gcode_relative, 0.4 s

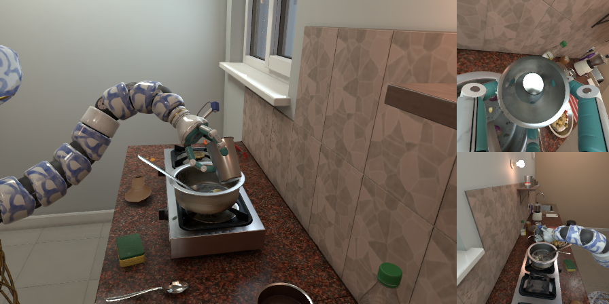R 592 503 1074, 85 -2 -52, 7 -99 15, 61, tips 0 -42 146, 33 24 146, -28 16 145. Camera 1021 -138 1403, -50 78 -37, 84 55 3

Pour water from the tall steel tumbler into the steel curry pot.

G91 G1 X0.0 Y0.0 Z0.0 A0.0 B0.0 C0.0 S46.2
